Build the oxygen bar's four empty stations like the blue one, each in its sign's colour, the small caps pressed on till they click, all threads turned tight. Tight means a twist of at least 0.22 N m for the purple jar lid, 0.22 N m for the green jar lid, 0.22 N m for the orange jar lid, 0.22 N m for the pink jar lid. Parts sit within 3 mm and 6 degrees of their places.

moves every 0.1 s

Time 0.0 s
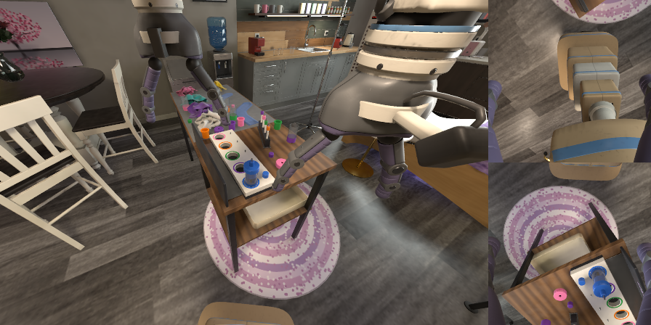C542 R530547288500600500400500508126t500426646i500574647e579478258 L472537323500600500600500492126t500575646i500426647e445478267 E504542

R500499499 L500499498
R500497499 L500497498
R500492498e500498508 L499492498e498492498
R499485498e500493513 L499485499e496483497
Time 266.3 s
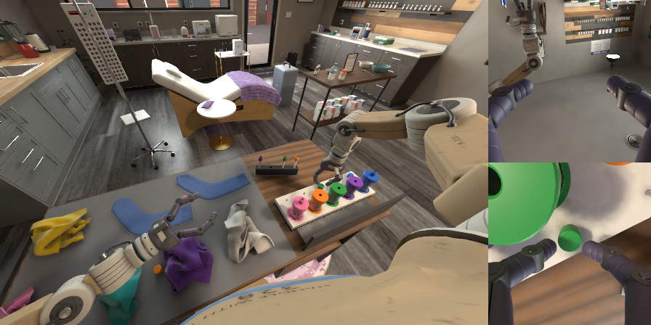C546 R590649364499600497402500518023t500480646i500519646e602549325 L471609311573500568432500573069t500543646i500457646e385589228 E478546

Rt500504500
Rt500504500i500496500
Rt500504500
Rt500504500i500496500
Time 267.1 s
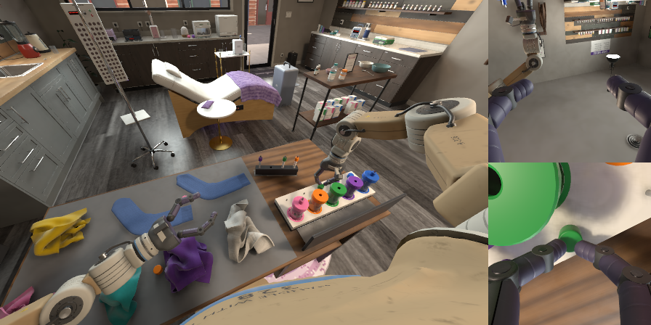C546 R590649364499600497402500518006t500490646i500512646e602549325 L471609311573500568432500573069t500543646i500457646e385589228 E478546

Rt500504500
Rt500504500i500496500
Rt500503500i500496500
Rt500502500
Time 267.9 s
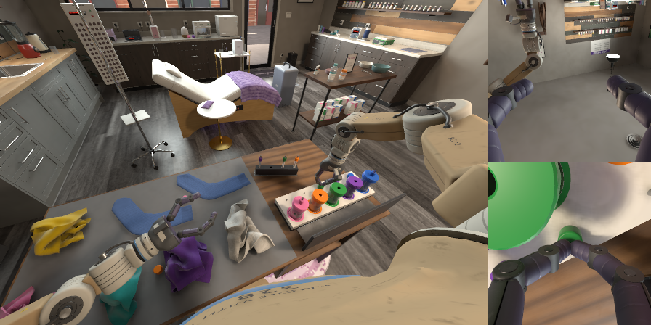C545 R590650364499600497402500518000t500494645i500507646e602550326 L471609311573500568432500573069t500543646i500457646e385589228 E478546

R501515503t500512495i500484493
R501517503t500515493i500478489
R500519503t500515493
hold
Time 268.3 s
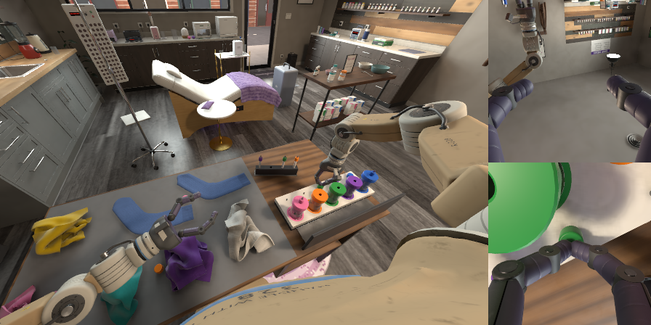C545 R591651365500600498402500519000t500495644i500506645e601551328 L471609312573499568432500573069t500543646i500457646e386589230 E478546

hold
Ri500479490
hold
R500513503t500512495i500482491
R500503503t500504498i500492496
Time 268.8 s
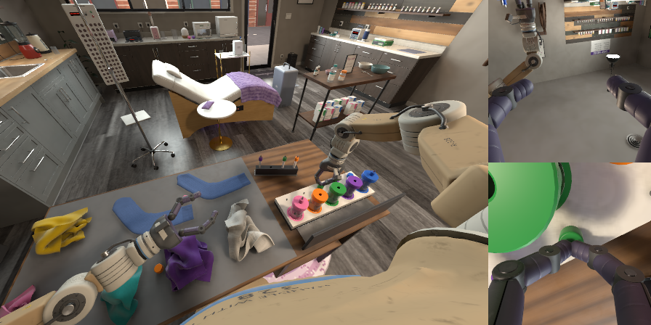C545 R591650365500600497402501519000t500495645i500506645e601551328 L471609313573500568432500573069t500543646i500457646e386589230 E478546

R492491503499495501500t500492501i500505500
R478478502500488501500t500488501i500510501e507475499
R461474500500479500500t500487501i500512501
R448483498500471500500
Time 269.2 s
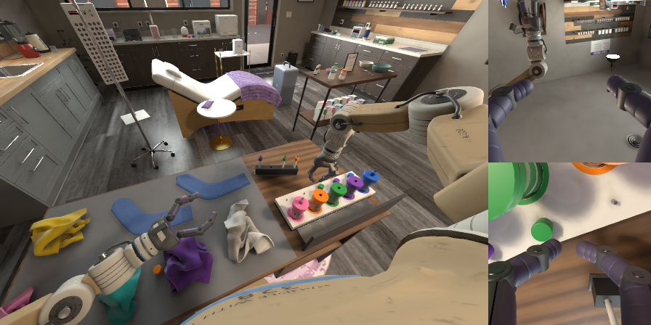C546 R581643363500600497400500503013t500485646i500514646e601545326 L470608311573500568432500573069t500543646i500457646e384589228 E478546

R440493497500466500500t500493500i500508501
R439498494500465501500t500496500
R442499487500466501500t500495500i500505500
R444500479500467501500i500504500
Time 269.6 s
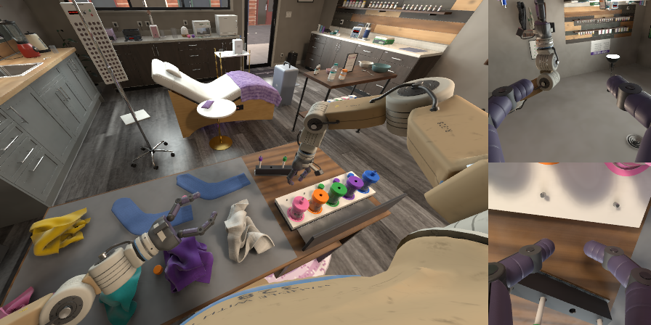C546 R554640358501600499414500449029t500477646i500522647e590542331 L471608311573500568432500573069t500543646i500457646e385589228 E478546

R446500473500468501500t500495500i500505500e468491510
R448500468500468501500e465491508
R451499464500469501500e464493507
R452500462500471501500e460495506
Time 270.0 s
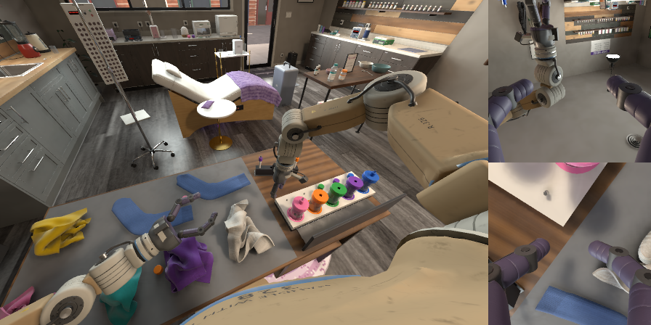C546 R532639344501600500445501416037t500473646i500526647e579541334 L471609311573500568432500573069t500543646i500457646e385589228 E478546

R456500462499473501500
R461500463499475501500
R468500469499479501500
R477501478500485501500
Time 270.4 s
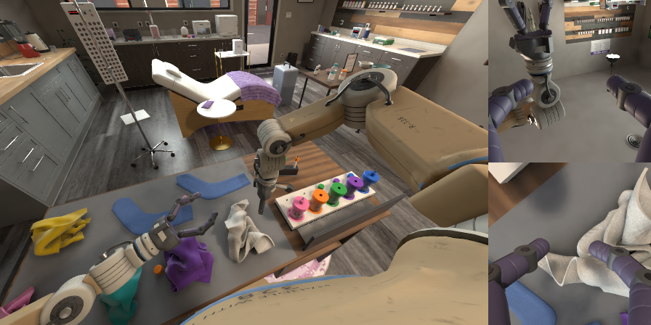C546 R518638330500600500473500404037t500473646i500526647e565540335 L471608311573500568432500573069t500543646i500457646e385589228 E478546

R487501488500492501500
R495501496499497500500
hold
hold
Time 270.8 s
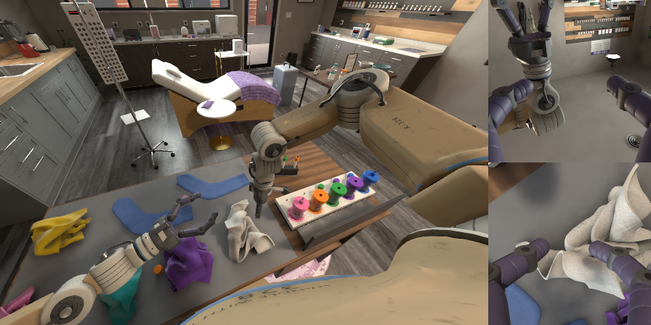C546 R514638327500600500481500402037t500473646i500526647e561540335 L471608311573500568432500573069t500543646i500457646e385589228 E478546

hold
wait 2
R501503504
R502504505
R502504505
